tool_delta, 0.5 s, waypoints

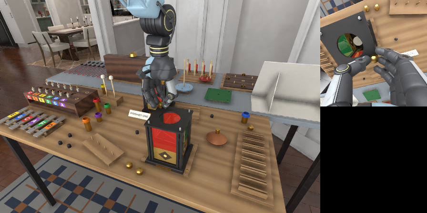R -9 328 566, 0 100 1, -73 -1 69, 19, tips 0 -20 175, 30 13 176, 0 22 179, -30 12 176. Base. Camera 541, -2 53 85, 100 4 0

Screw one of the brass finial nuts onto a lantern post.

R500502500500498610485t500507497i500501500m500490496r500501500 B500500500
